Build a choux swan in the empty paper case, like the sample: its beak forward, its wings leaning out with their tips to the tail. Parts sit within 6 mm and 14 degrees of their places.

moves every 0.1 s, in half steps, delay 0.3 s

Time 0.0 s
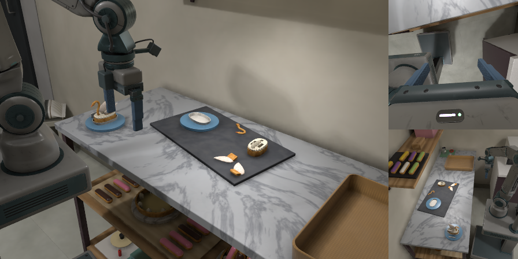C528 R460593423499600500566500425109e380502439

hold
B500500502
B499500507
B497500514
B495500522
B494500529
B492500536
R500500502 B491500542
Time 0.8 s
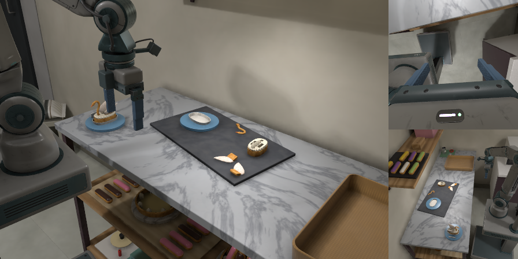C528 R460593424499600500567500426109e379502438

B490500547
B489499553
B488499558
B486499563
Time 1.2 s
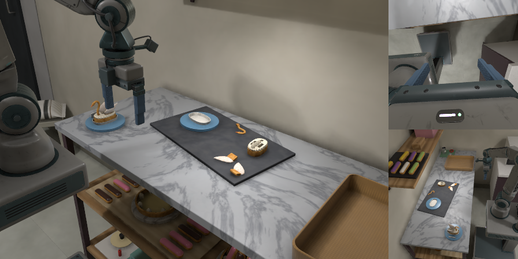C528 R459593430499600500574500433109e377502436

B485499567
R500500500 B484499572
B484499576
B483499579
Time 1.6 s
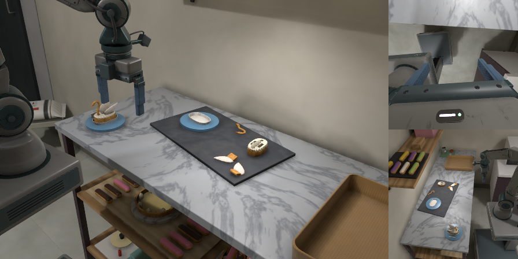C528 R455593441499600499584500447109e374502433

B483498582
B482498584
B482498585
B482498585
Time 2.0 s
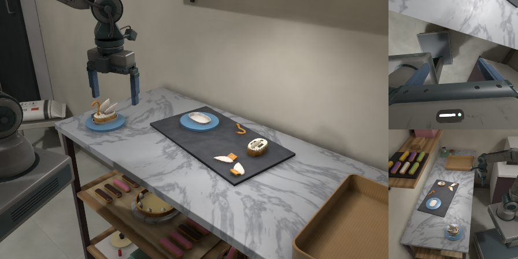C528 R448593453499600499594500466109e370502427

B482498586
B482498585
B482498583
B482498582
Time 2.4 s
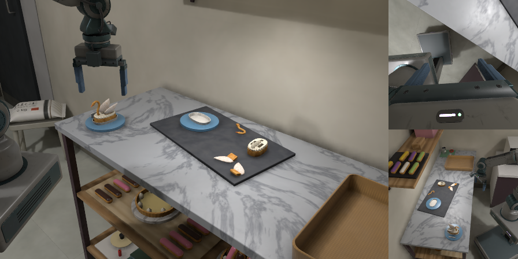C528 R437593465500600499600500491109e368502420

B482498580
B483498578
B484498574
B485498571
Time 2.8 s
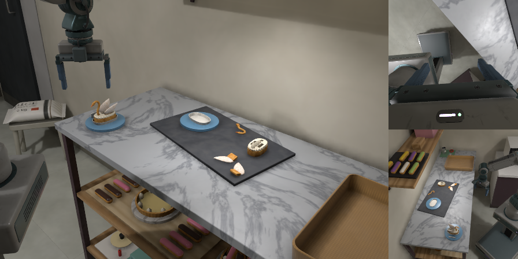C528 R423593473500600499599500517109e368502413

B486498567
B487498563
B488499557
B489499552
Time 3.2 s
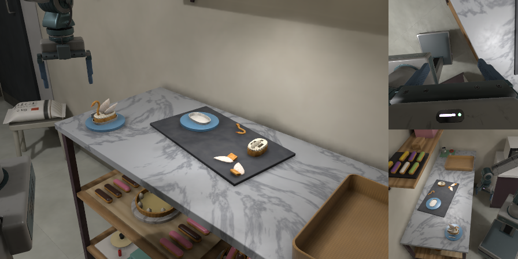C528 R409593478500600499592500539109e369502406

B490499547
B491499542
B493499535
B494499528
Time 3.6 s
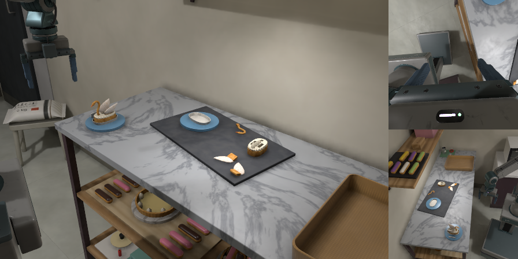C528 R398593479500600499584500554109e371502401

B496499522
R502500500 B497499516
B499499509
B499499502
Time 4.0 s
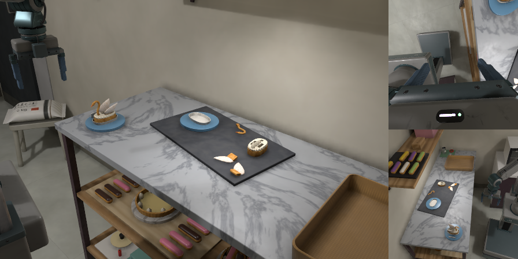C528 R391593479500600499578500563109e373502399

B499499494
B497499486
B495499477
R502500500 B494499468
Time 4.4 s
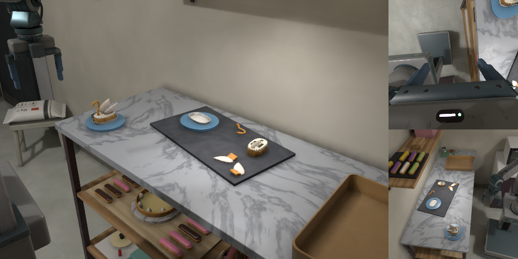C528 R389593478500600499576500565109e373502398

B492499460
B491499454
B489500448
B488500440
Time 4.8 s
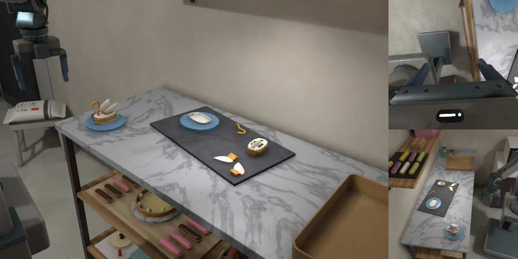C528 R395593476500600499579500561109e374502397

B487500433
B486500427
B484500422
R502500498 B483501418
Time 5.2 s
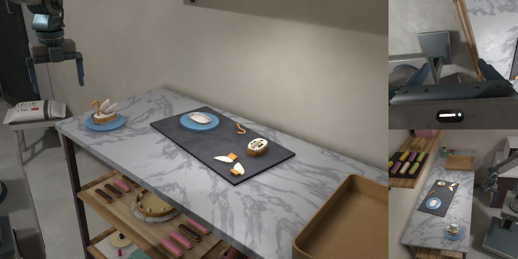C528 R409593469500600499587500550109e377502393

B483501413
B482501410
B482501409
B481501406
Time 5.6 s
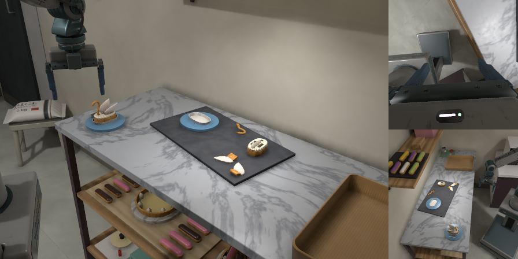C528 R427593455500600499595500531109e381502387

B481502404
B481502405
B481502406
B481502409
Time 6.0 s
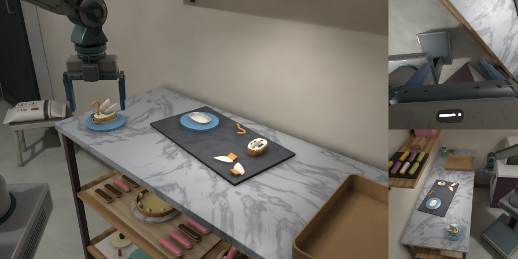C528 R444593434500600499600500507109e383502380

B482502411
B482502414
B483502419
B484502423
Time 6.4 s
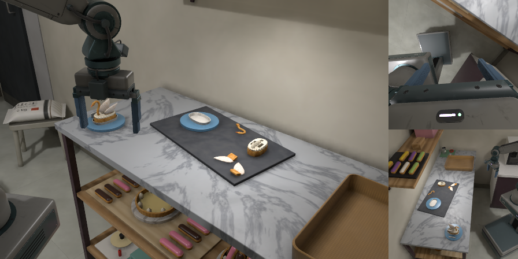C528 R456593408500600499598500481109e383502371

B485501428
B486501434
B487501440
B489501446
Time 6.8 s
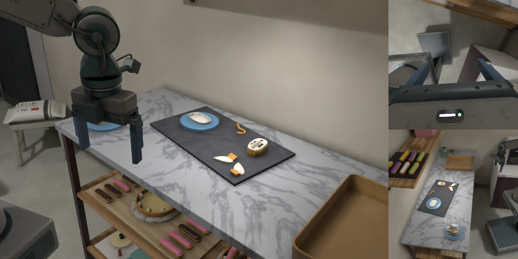C528 R461593383499600499591500459109e381502364

R500500502 B490501454
B492501461
B493501469
B495501476
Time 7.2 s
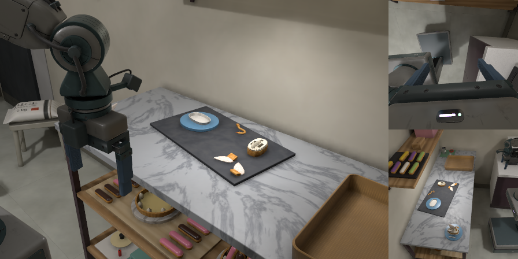C528 R461593363499600500583500444109e379502359

B496501485
R500500502 B498501492
B502501499
B512501501
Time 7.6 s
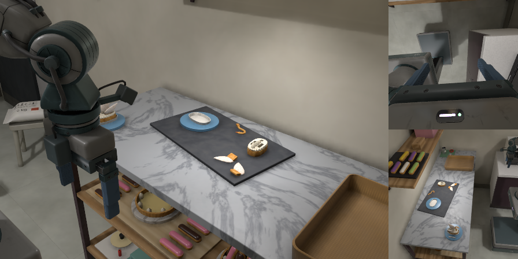C528 R459593353499600500577500436109e377502356

B524501501
B537501500
B548501500
B556500499
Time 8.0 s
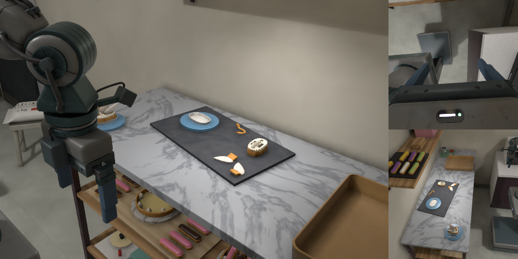C528 R460593352499600500576500435109e378502357

B561500498
B564500498
B564500499
B561500499
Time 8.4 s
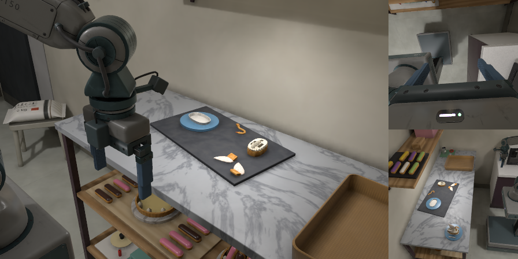C528 R472593367499600500576500435109e390502371

B554500499
B546500500
R498498498 B536500500
B524500500
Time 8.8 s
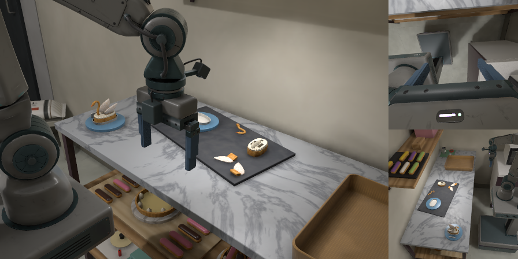C528 R490593388499600499576500435109e408502392

B511500500
hold
hold
hold
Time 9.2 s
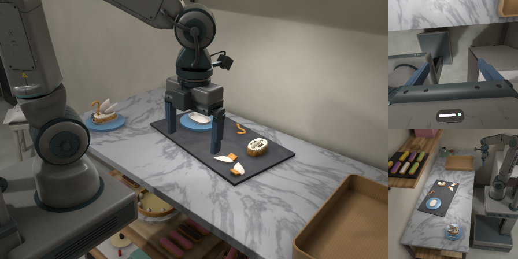C528 R501593400499600499576500434109e419502404

hold
hold
hold
R503504510500492496460
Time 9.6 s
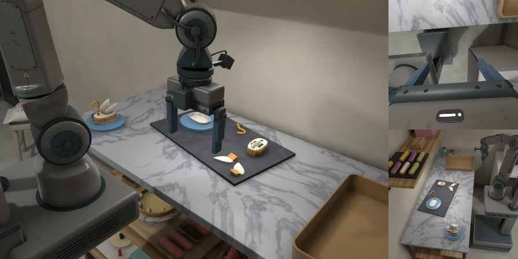C528 R501593400499600499575500434109e419502405

R508508523497484492460
R512512535497476490460
R516516543495470486472
R519520546494466484500
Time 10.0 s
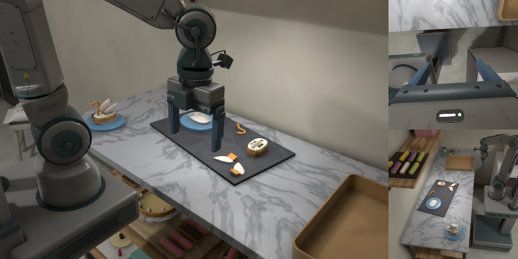C528 R502593402501600499578499437086e419503404

R517522549494464484500
R517524549492466485500
R519524548490466485500
R517524549491466487500
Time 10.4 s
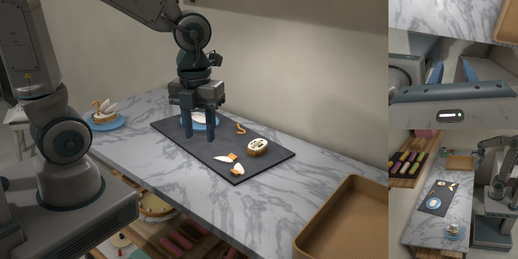C528 R505597411511599497590488457043e418503404

R517524549489466487500
R519524546488468485500
R517524549488468485500
R517524549486468485500
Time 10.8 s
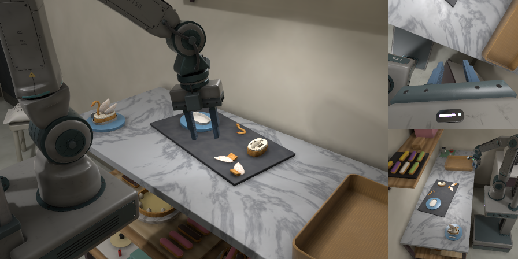C528 R509602421523597494596477482043e420502405

R517526549485468487500
R517526549485468487500
R519526546485468487500
R517526547483468488500
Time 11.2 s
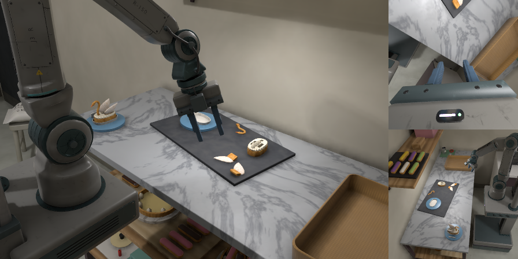C528 R513608432535593492594466509043e425502409

R517526549481470488500
R517526549480470486500
R517526549480470486500
R517526549479470488500
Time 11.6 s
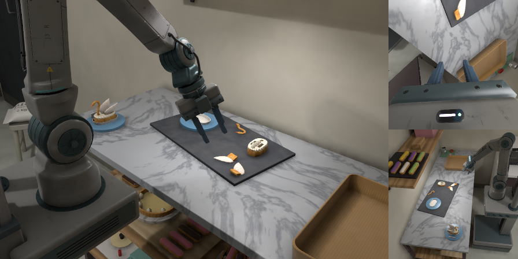C528 R517613442545589489585461535043e431502417

R519524548479472488500
R519526548477472488500
R517526547477472488500
R517526547475472488500
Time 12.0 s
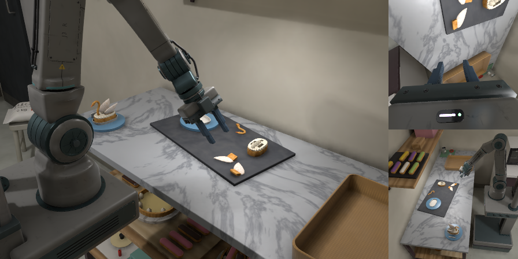C528 R520619452555582487571462559043e439503427

R517526549475474488500
R517528549475474488500
R515530549473476489500
R515528549473476489500
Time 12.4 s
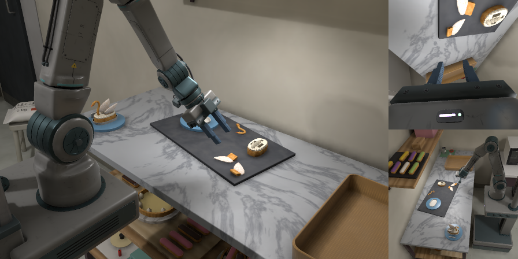C528 R524625462565575485554469578043e446507439

R515530549473476489500
R517530547473478491500
R515530545473480491500
R512524535477484492500
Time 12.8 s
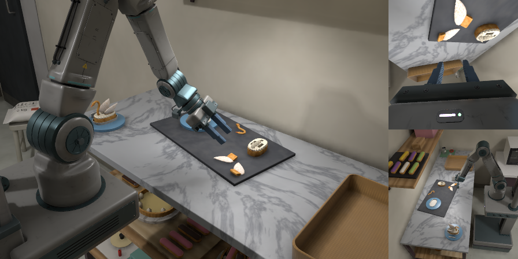C528 R528631473573566484536482592043e452514453

R506518523483490494500
R503510510492496497500
R500504504
hold
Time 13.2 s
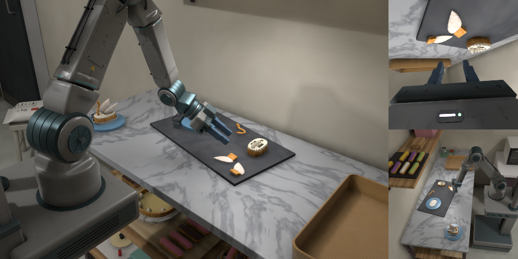C528 R530637482579558482523498597043e456522466

hold
R500516502
R498536504
R497556506500498500500
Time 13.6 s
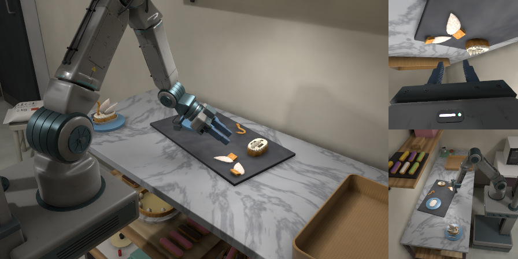C528 R531638483580557482522500598043e456524469

R495568509
R495566509
R495556507
R496538502
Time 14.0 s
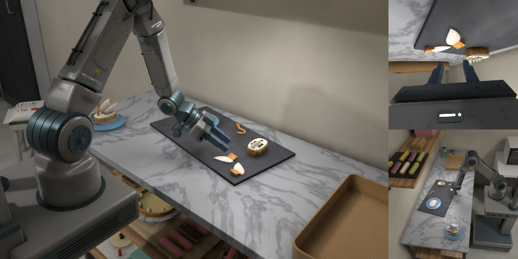C528 R530647483580557483521500598043e459529473

R500522500
R500510500
hold
hold
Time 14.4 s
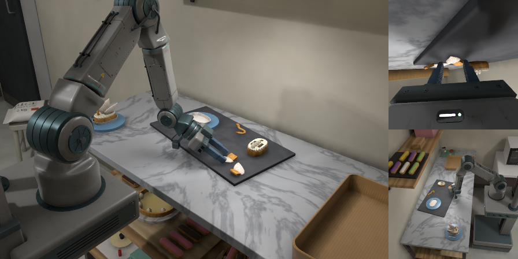C528 R529657485580557483521500598043e462538481

hold
R500500500500500500486
hold
hold
hold
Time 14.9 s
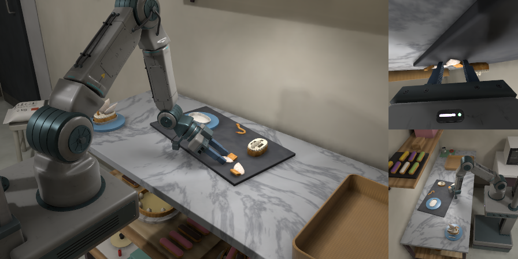C528 R529658485580557483521500598043e463539482

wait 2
R502476500500498500500
R504454500496494500500
R506450503486486501500
R509462507476478500500
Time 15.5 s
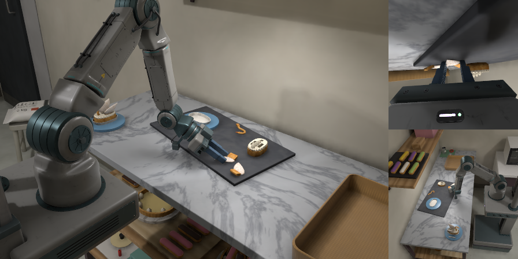C528 R529657485580557483521500598030e463539482

R513472509472476499500
R513476509470476499500
R513482511470474499500
R513486509470474497500
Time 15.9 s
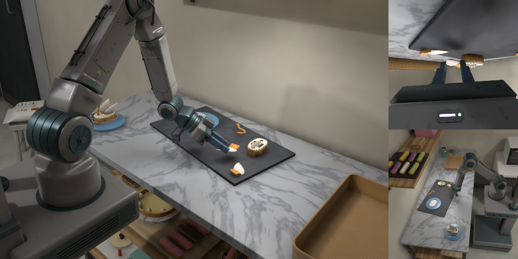C528 R531648486582556486509512599030e459532477

R513490507470476497500
R511492509470476497500
R513492509470476497500
R513490509470476497500
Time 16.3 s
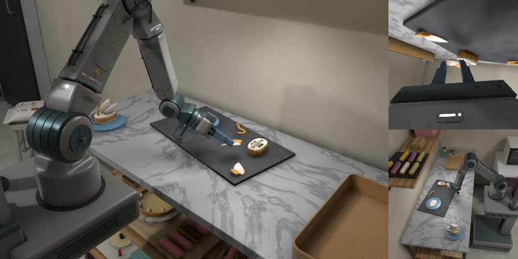C528 R534644488585552489491535593030e457531477

R513490509470478497500
R511490509469478495500
R511492511467478495500
R513492509467478495500
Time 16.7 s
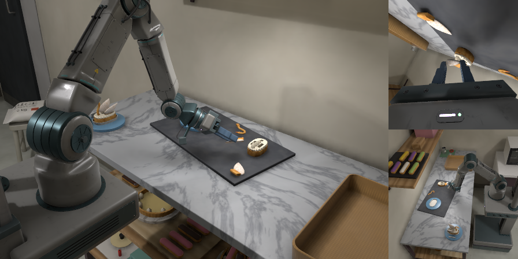C528 R537642489587548493476555580030e456532479

R513490509467478495500
R513490509467480495500
R511490509469480493500
R511492509467480493500
